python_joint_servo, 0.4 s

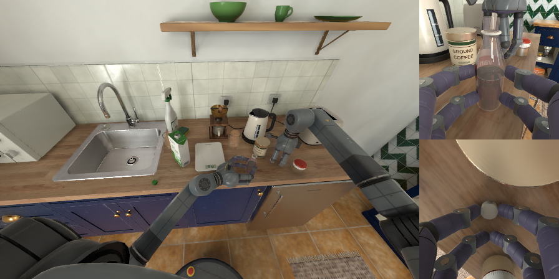R joints 57 33 -50 72 -122 99 -138, 697 -183 23, 0 0 -100, 97 -26 0, 21, tips 22 -19 176, 22 21 176, -22 9 176, -22 -8 176. L joints -15 14 -15 113 -115 29 -147, 586 -36 49, 71 -67 -21, -68 -73 -1, 36, tips 22 28 176, 22 -27 175, -22 -23 176, -22 25 176. Torso joints 635. Camera 130 24 609, 71 22 -67, 29 -96 0
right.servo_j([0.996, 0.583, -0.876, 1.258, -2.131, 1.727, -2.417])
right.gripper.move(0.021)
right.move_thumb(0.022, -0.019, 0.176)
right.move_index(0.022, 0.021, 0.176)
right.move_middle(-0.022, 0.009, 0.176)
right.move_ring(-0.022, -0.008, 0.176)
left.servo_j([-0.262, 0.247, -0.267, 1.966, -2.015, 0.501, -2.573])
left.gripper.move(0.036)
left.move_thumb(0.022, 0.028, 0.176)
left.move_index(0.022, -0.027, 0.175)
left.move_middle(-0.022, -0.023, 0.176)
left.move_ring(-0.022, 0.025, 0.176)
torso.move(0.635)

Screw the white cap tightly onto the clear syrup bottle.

right.servo_j([1.015, 0.646, -0.872, 1.423, -2.066, 1.812, -2.446])
right.gripper.move(0.001)
right.move_thumb(0.022, 0.014, 0.158)
right.move_index(0.022, -0.024, 0.150)
right.move_middle(-0.022, -0.033, 0.146)
right.move_ring(-0.022, 0.033, 0.146)
left.gripper.move(0.021)
left.move_thumb(0.022, 0.015, 0.171)
left.move_index(0.022, -0.006, 0.168)
left.move_middle(-0.022, -0.004, 0.168)
left.move_ring(-0.022, 0.005, 0.168)
